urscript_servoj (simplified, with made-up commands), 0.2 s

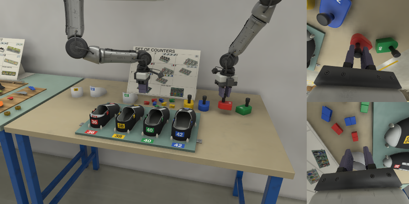R joints 15 3 -120 95 11 -85 30, -37 56 88, 0 0 -100, 100 1 0, 30. L joints -17 77 -83 103 -24 -28 -45, -46 479 106, 0 0 -100, -42 91 0, 20. Torso joints 612. Base. Camera 1135 397 538, -89 -22 -39, -24 97 2
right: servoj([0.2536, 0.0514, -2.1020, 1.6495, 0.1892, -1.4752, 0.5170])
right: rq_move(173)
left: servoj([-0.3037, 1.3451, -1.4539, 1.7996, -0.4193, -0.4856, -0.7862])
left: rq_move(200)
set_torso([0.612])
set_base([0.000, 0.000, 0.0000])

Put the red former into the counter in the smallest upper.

right: servoj([0.2296, 0.0392, -2.1061, 1.5690, 0.1758, -1.4147, 0.5111])
right: rq_move(171)
left: servoj([-0.3136, 1.3754, -1.4528, 1.8399, -0.4283, -0.4976, -0.7775])
left: rq_move(255)
set_base([0.000, 0.000, 0.0005])
